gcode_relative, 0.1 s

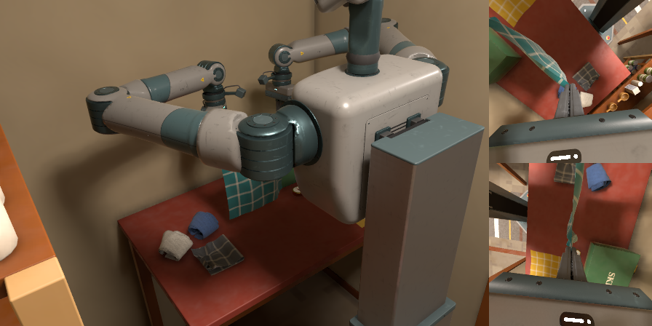R 542 -170 316, -9 9 -99, 100 -2 -9, 2. L 531 77 325, -10 0 -100, -78 62 8, 1. Base. Camera -520 660 980, 73 -46 -50, -56 -82 -7

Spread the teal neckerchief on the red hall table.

T1 G91 G1 X0.0 Y0.0 Z0.0 A0.0 B0.0 C0.0 S1.5
T2 G91 G1 X0.5 Y-0.6 Z-0.4 A0.0 B0.0 C0.0 S0.0
